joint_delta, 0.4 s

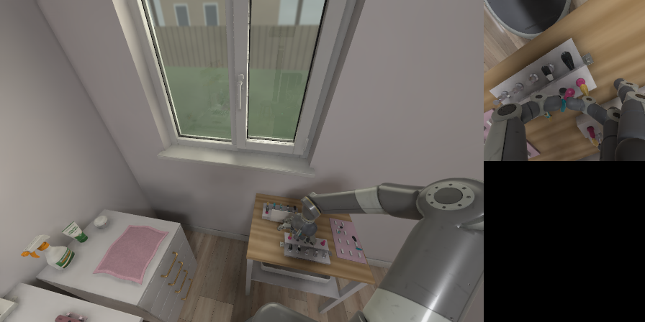R joints 32 48 46 120 -71 44 -22, 515 57 62, 2 1 -100, 40 92 2, 5, tips 0 -16 154, 30 98 175, 0 12 155, -30 102 174. Torso joints 770. Base. Camera 17 186 892, 74 28 -61, 35 -94 0

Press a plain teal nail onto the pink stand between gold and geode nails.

R501504502499502503477495t500512496i500497502m500483494r500506496 T498 B500500500
